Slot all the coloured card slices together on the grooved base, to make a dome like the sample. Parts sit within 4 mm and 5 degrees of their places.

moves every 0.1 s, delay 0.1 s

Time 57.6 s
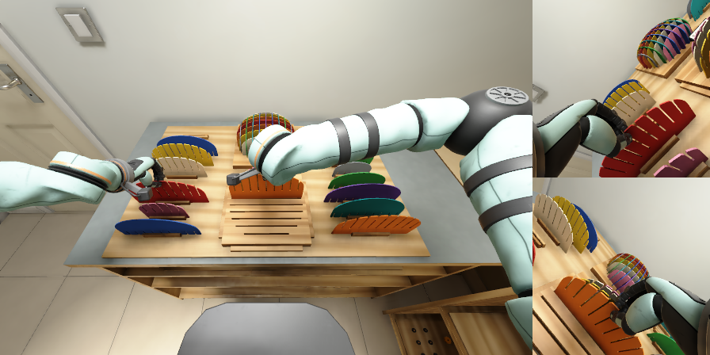C551 R505595327501600503491497600000t515536602i520545602m504545601e581540305 L435600325500599512500512401000t514464602i518455603m505455602e377532258 E500545

R500501498
R500500498
R501501498500500501500
R502502499500500502500
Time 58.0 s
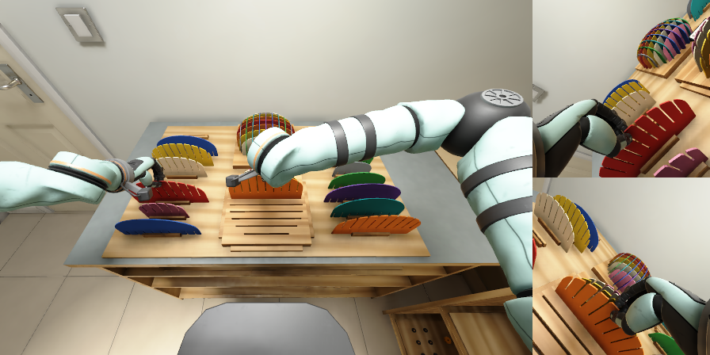C551 R504596327501600503491497600000t515536602i520545602m504545601e580541305 L435600325500599512500512401000t514464602i518455603m505455602e377532258 E500545

R504502499500500502500
R504502499500500502500
hold
hold
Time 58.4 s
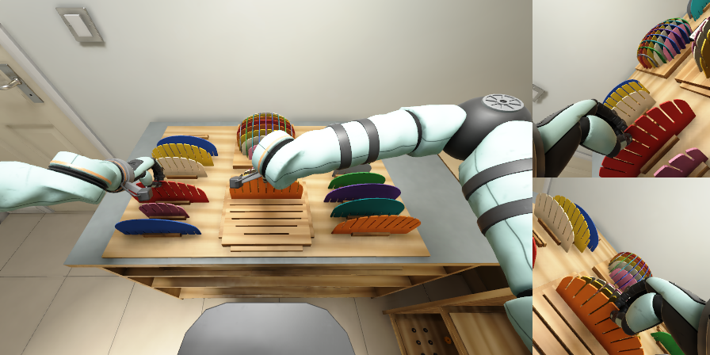C551 R505598327498600503491497600000t515536602i520545602m504545601e582543305 L435600325500599512500512401000t514464602i518455603m505455602e377532258 E500545

Rt500507497i500499500m500501501
Rt498494500i500504500m500506502
Rt498493500i499504500
Rt498493500i499504500m500506501
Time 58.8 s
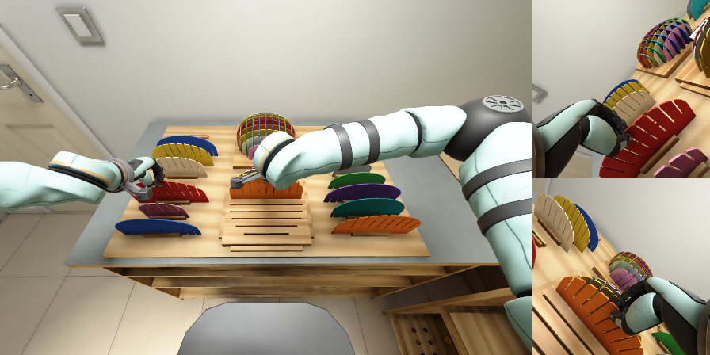C551 R505598327498600503491497600000t515535602i520547603m504547602e582543305 L435600325500599512500512401000t514464602i518455603m505455602e377532258 E500545

Rt499497500i500505500m500503500
Rt500501500i501502500
Rt500503500m501499500
Rm501497500
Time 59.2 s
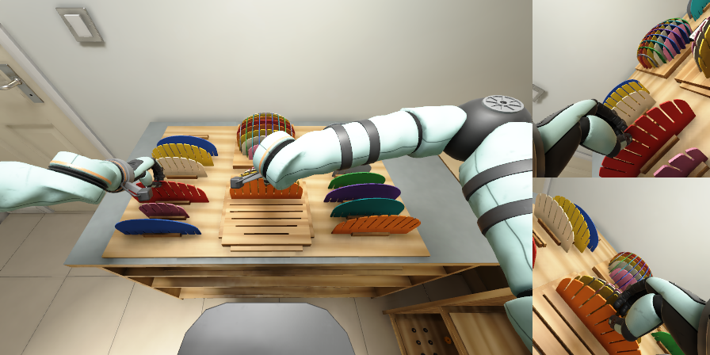C551 R505598327498600503491497600010t513529602i519552602m504551602e582543305 L435600325500599512500512401000t514464602i518455603m505455602e377532258 E500545

Rt500502500m500496500
Rm500496500
Rm499498500
Rm499500500
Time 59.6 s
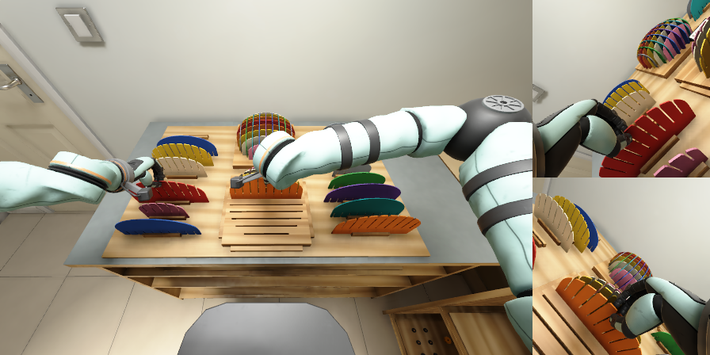C551 R505598327498600503491497600006t513532602i520552602m505548602e582543305 L435600325500599512500512401000t514464602i518455603m505455602e377532258 E500545

Ri500500501m499503501
Rm499505501
Rt500499501i499498501m500503501
R501499499t500498501m500501501
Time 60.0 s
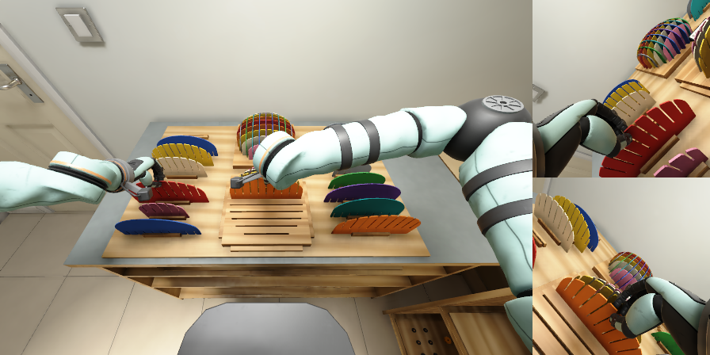C551 R505598327498600503491497600006t513532602i520552603m504549603e582543305 L435600325500599512500512401000t514464602i518455603m505455602e377532258 E500545

Ri500499501
Rm501499501
Rm501499501
hold
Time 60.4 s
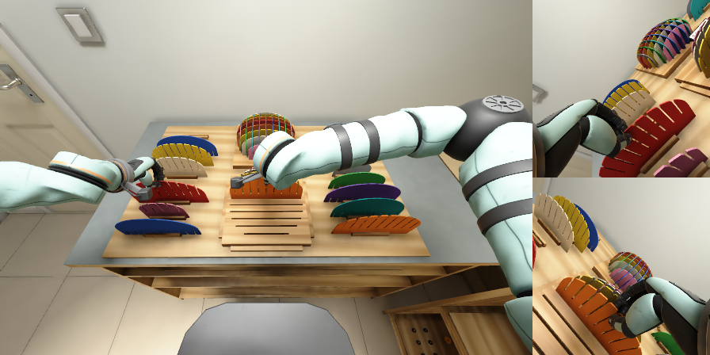C551 R505598327498600503491497600007t513530603i519551604m504549603e582543305 L435600325500599512500512401000t514464602i518455603m505455602e377532258 E500545

hold
Rm500501500
R501493498m499502499 L501494499
R501484498m498504499 L501485499
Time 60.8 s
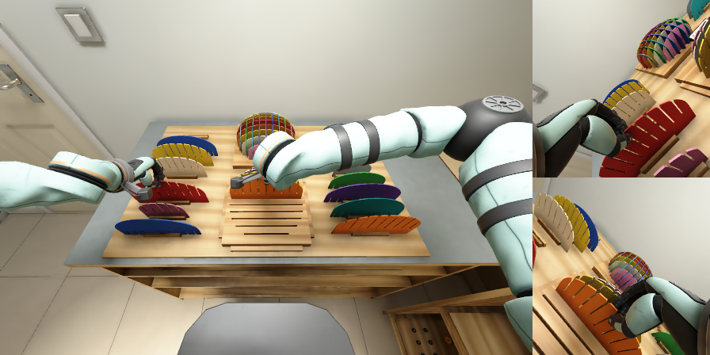C551 R505598327498600503491497600007t513530603i520551604m505548604e582543305 L435600325500599512500512401000t514464602i518455603m505455602e377532258 E500545

R506474498t499499501i499500500m499501500 L501474499
R514464498501501500500t499498501m500499501e514480494 L501464498
R530469496t499497502i499499501m500498501 L503454498
R549486494502502500500m500499501 L505446498
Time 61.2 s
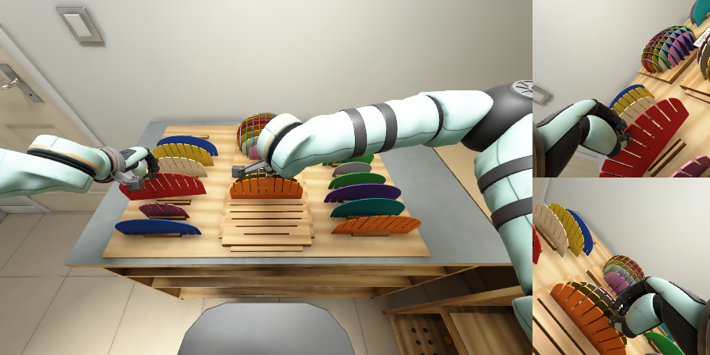C552 R507590326498600503492497600009t513529603i519551604m503551603e586536303 L435592325500599512500512401000t515464602i518454603m505455602e377528254 E500545

R561499493502502500500i499499501 L515447498
R564503493502503499500i499500500m500500501 L531455498501502499500
R564505494503503499500 L544470498e516486531
R564505494503503499500 L552486497500503499500
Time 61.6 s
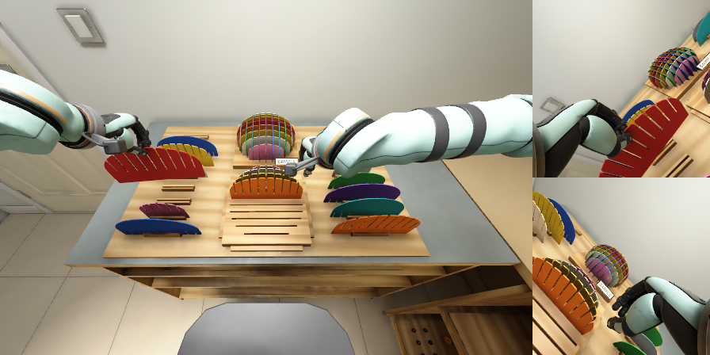C551 R531585324498600507495493600011t512527605i518550606m503549605e608535292 L442569325501599513499513401000t515464602i518454603m505456602e378522255 E500545

R563505493502503499500 L557496496500503499500
R559504493502502499500 L558500495500503498500
R553503493502502499500 L558500495501503498500
R544502494 L558500495501503498500
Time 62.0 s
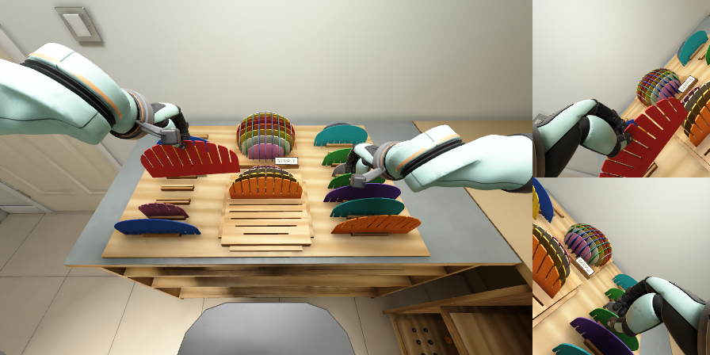C552 R555587322499599510498490599011t512527605i518550605m503549605e629535267 L462565323502599512495513401000t515464602i518454603m505456602e391516274 E500545

R533501496 L556501495501503498500
R522501497 L552501496500503498500
R512500498 L544500497
R504499499 L536499497501502499500
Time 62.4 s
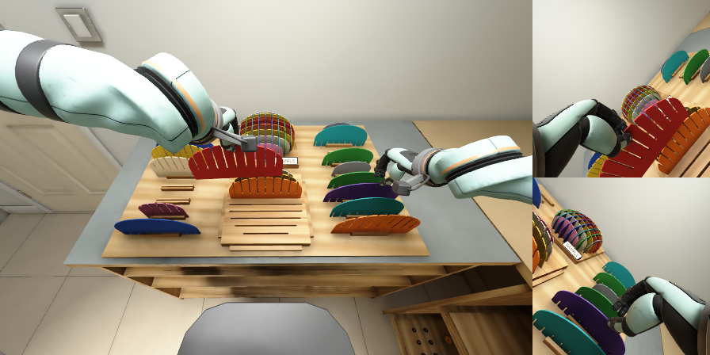C551 R574589320499599512500488599011t512527605i518550605m503549605e634530251 L490566322505599513491513401000t515464602i518454603m505456602e412512291 E500545

R500498499 L527499497
L518499497
L510499498
hold
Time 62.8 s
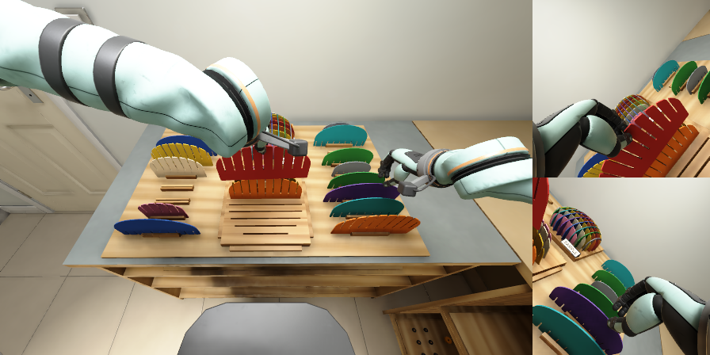C552 R575589320500599512500488599011t512527605i518550605m503549605e635530249 L503566321506599513489514402000t515464602i518454603m505456602e425510296 E500545

hold
hold
hold
hold
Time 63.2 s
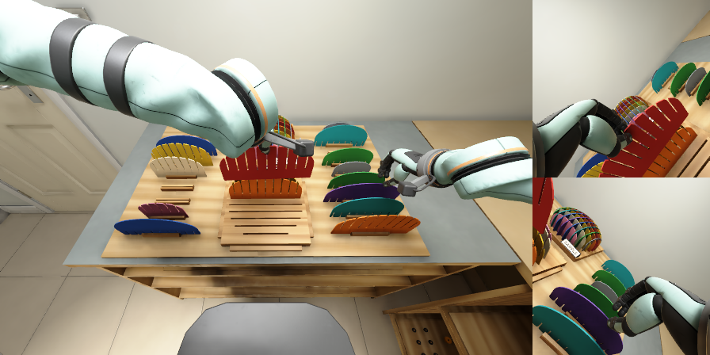C551 R575589320500599512500488599011t512527605i518550605m503549605e635530249 L505566321506599514489514402000t515464602i518454603m505456602e426510296 E500545

R498498499 L498499498
R497498499 L497499498
hold
hold
L499498499
